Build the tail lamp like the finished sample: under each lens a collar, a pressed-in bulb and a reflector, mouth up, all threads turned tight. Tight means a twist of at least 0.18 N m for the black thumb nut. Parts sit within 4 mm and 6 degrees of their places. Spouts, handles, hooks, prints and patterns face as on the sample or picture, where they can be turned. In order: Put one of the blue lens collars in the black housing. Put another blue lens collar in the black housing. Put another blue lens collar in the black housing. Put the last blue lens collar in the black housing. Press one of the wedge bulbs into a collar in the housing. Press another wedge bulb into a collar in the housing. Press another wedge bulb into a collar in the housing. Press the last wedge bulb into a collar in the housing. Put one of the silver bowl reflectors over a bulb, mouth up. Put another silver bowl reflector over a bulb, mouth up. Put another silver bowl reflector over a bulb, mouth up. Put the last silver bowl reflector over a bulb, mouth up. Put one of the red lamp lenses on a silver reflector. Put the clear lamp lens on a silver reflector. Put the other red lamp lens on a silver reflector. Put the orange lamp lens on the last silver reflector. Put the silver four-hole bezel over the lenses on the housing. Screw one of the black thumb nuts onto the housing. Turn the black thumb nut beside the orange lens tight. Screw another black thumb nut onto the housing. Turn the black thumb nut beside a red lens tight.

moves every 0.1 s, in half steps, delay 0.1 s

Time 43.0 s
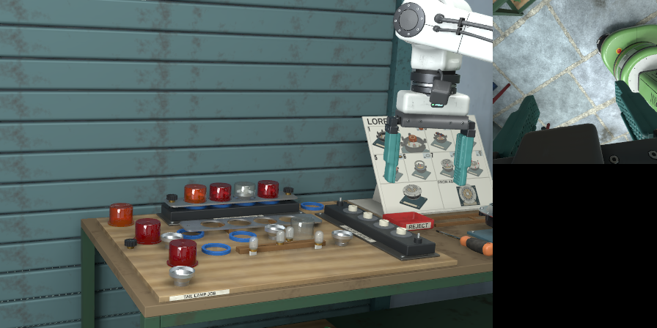C511 R567551501500600500600500502094e624510444

hold
B502502501
B506506504
B512511508
B518517512
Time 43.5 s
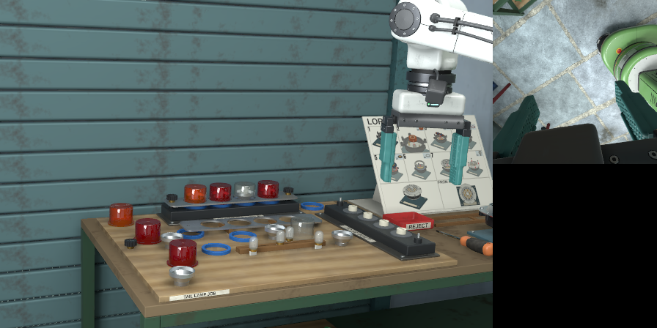C511 R564551502500600500600500503094e621510446

B523522516
B527527520
B532531523
B537535525
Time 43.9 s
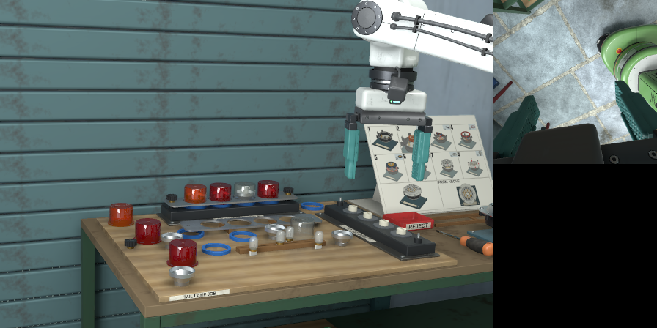C511 R547551507500600500600500509094e608510454

B540539528
B542542530
B544544531
B546545532
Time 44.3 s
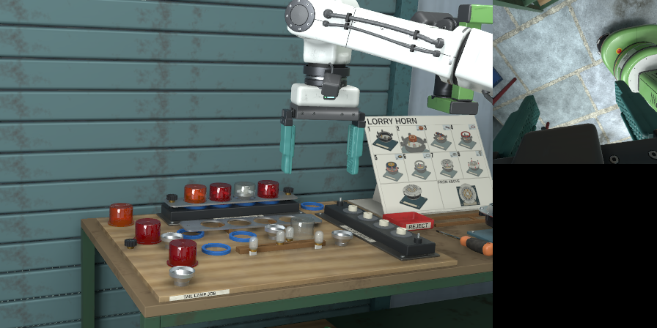C511 R522551512500600500598500518094e587510465

B546546533
B546546533
B545545532
B544543531
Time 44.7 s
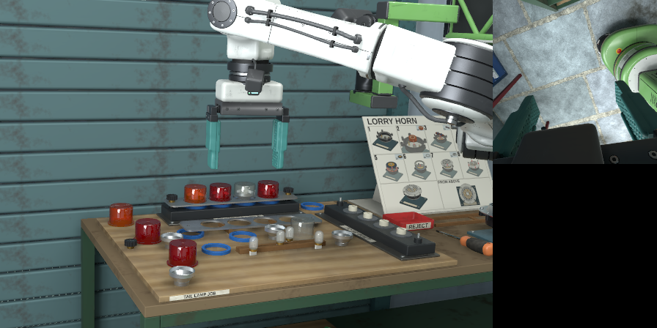C511 R493551515500600500596500528094e563510475

B541541529
B538538527
B535534524
B531529521
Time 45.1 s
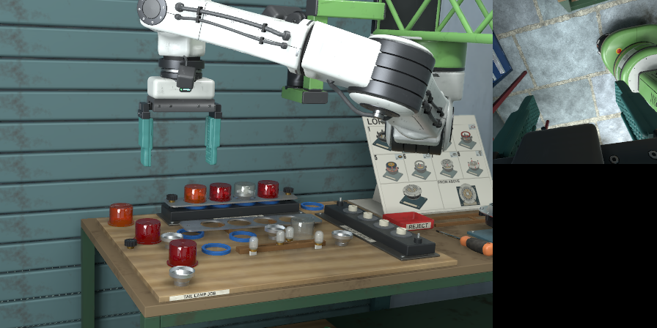C511 R467551516500600500593500537094e542510482

B526525518
B520520515
B515515511
B510509506
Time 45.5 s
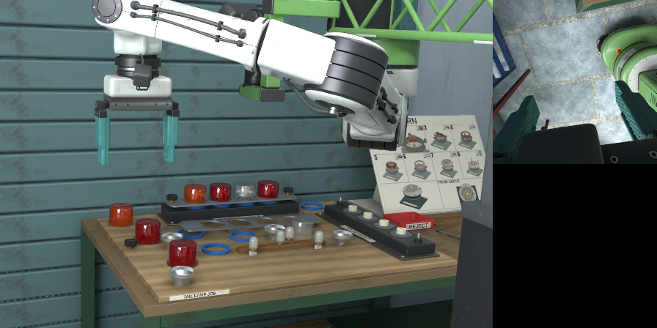C511 R456551515500600500592500540094e530510484

hold
hold
hold
hold
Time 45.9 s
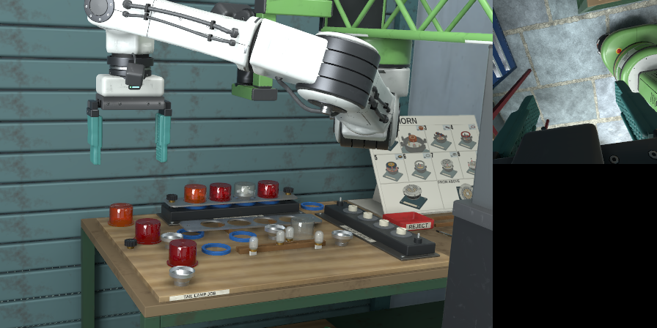C511 R455551515500600500591500540094e529510485

R500498500
R500490500e500490500
R500474500e500474500
R500458500e500460500
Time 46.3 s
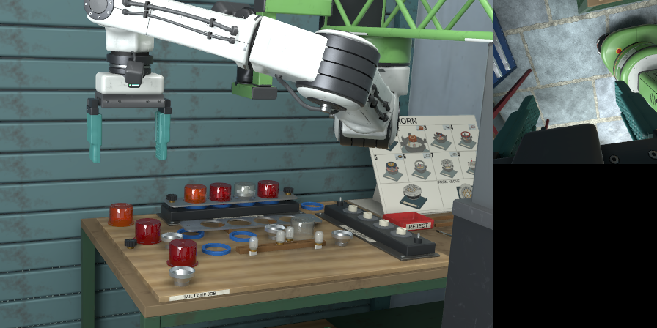C511 R455548515500600500591500540094e529508485

R500448500e500454500
R500448500e498452501
R500454500e500454500
R502466499e502460499
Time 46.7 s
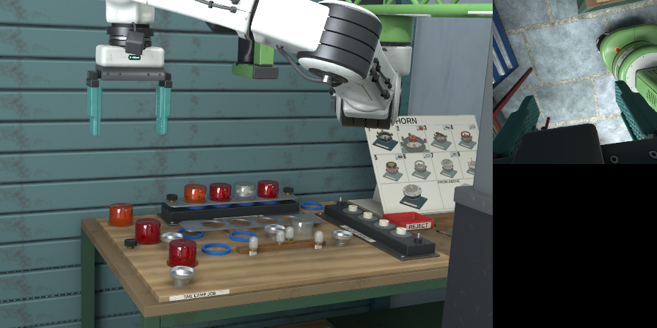C511 R455537515500600500591500540094e529498485

R502484499
hold
hold
hold
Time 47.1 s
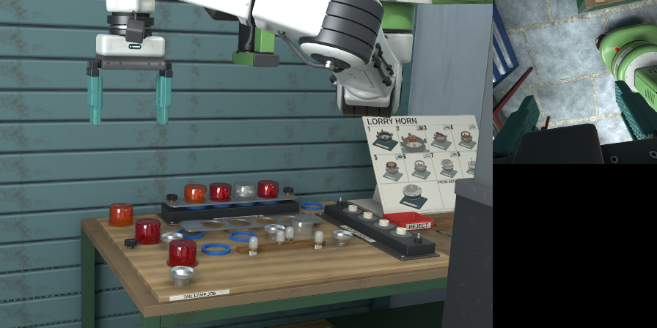C511 R455535515500600500591500540094e529495485

hold
R503504513500500500486
R507514526
R515528548500498500500
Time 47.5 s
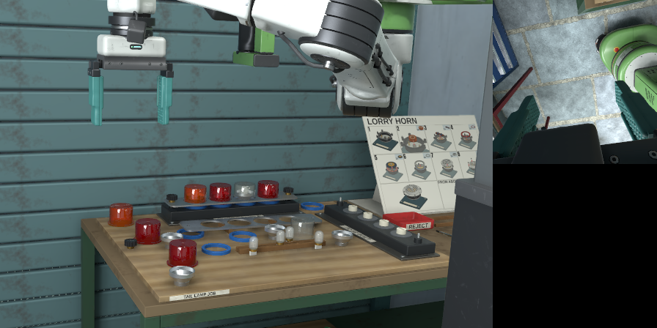C511 R455537517500600500591500540094e529496485

R521540567500496500500
R526548581500496500500e487512501
R528552587500496500500e481510503
R530554591502496499500e473514505
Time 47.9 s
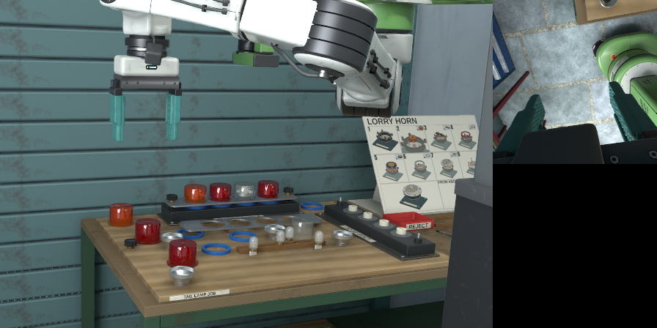C511 R461547533500600499590500543080e526499485

R528554592502496499500
R530554591500494500500
R530554591
R530554591503496500500e445516525
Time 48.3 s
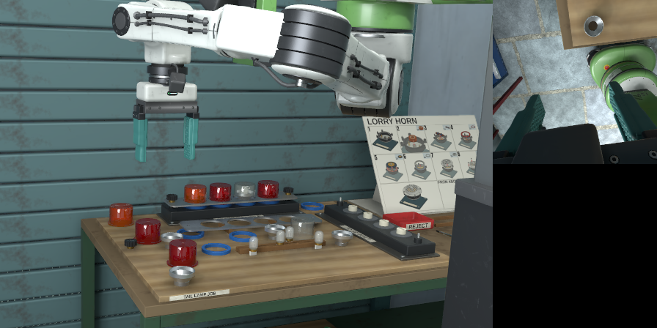C511 R467559553500600499589500546080e517503488

R530554591502496499500
R530554591500496500500
R528554592500496500500
R530554591501496502500
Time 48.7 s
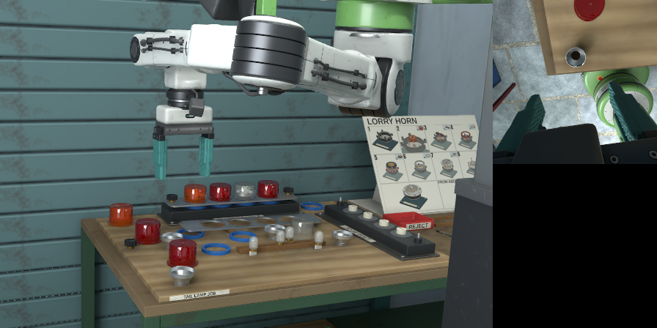C511 R474572575500600499587500549080e502507496

R530554591501496502500e422522560
R528554590502494499500e422526572
R528554590e423530582
R528554592500496500500
